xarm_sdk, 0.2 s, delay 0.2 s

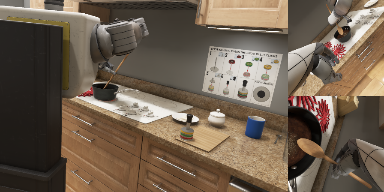R 750 -31 169, 43 -76 -50, 87 49 0, 0, tips 18 39 122, 19 61 124, 7 49 68, -11 47 60. L 532 367 207, 0 0 -100, -70 71 0, 32, tips 15 -27 134, 25 -75 135, 7 -75 135, -12 -75 132. Base. Camera -732 -457 424, 96 14 -25, 17 -98 10
right.set_servo_cartesian([749.8, -31.1, 169.1, -179.9, 60.2, 119.5])
right.set_gripper_position(0)
right.move_thumb(17.7, 38.7, 121.8)
right.move_index(19.0, 61.1, 123.7)
right.move_middle(7.0, 48.7, 67.7)
right.move_ring(-10.7, 46.6, 60.2)
left.set_servo_cartesian([532.4, 366.6, 207.0, -179.9, 0.2, -135.4])
left.set_gripper_position(260)
left.move_thumb(14.7, -27.0, 134.3)
left.move_index(24.5, -75.1, 135.2)
left.move_middle(6.8, -74.6, 135.2)
left.move_ring(-11.6, -75.4, 131.7)
base.move(0.0, 0.0, 0.0)

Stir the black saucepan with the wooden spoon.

right.set_servo_cartesian([737.8, -22.1, 129.1, -180.1, 60.1, 119.5])
right.move_thumb(14.8, 44.7, 119.8)
right.move_index(19.9, 55.1, 120.8)
right.move_middle(7.0, 47.8, 68.3)
right.move_ring(-10.7, 46.7, 60.1)
left.set_servo_cartesian([531.9, 365.5, 207.2, -180.0, 0.3, -135.4])
left.set_gripper_position(261)
left.move_thumb(14.4, -26.8, 134.3)
